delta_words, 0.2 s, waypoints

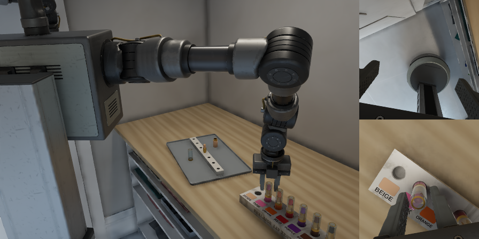R 264 587 820, 4 98 17, 98 0 -21, 32. L -578 240 1362, 0 100 0, 99 0 -11, 110. Camera 675, -2 38 93, 100 5 0

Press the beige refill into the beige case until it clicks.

R left 2 up 32 away 7 close 5 L left 1 ccw 1
